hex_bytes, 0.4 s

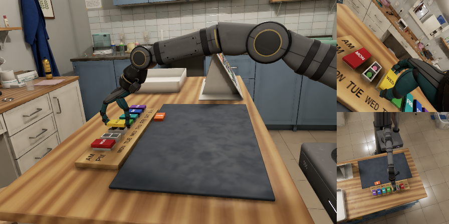R -175 274 696, 1 100 1, -97 1 23, 52, tips 13 7 105, 20 72 105, 5 72 105. Base. Camera 332, -2 34 94, 100 6 0

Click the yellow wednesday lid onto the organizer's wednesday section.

7FF80A81280A81A7F0897800800800800800800800800800800800800
